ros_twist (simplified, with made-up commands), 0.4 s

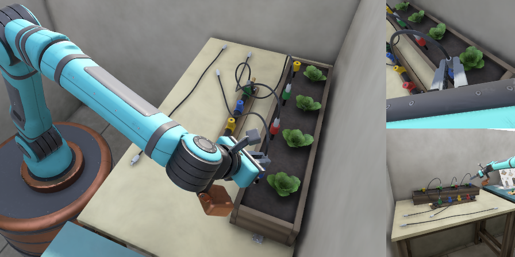R 902 -185 183, 59 59 -55, 71 -71 0, 12. Camera 843 -642 762, -15 66 -74, 97 23 0

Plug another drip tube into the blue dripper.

twist: {linear: {x: -0.005, y: 0.006, z: -0.023}, angular: {x: 0.00, y: 0.00, z: 0.00}}
gripper: {position: 0.000}
